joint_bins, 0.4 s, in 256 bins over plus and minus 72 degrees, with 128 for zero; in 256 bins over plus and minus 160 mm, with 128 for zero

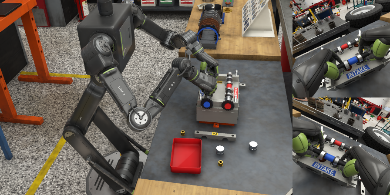R joints 39 27 -47 117 27 -83 63, 475 -47 127, 1 31 -95, 100 1 2, 1, tips 15 38 122, 15 64 124, 7 44 63, -10 41 57, -22 41 51. L joints 39 28 -47 118 27 -83 63, 475 46 132, 2 -32 -95, -100 2 -3, 3, tips 14 -37 122, 15 -66 124, 6 -44 64, -10 -41 57, -21 -41 52. Torso joints 463. Base. Camera 560 -1371 1026, -23 79 -57, 97 22 -7

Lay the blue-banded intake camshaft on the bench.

135 126 132 141 135 109 133 0 128 127 130 129 127 126 128 129 127 128 129 127 128 128 128 134 127 133 141 136 110 133 0 128 129 130 129 128 127 128 128 128 128 127 127 128 128 128 128 128 128 128
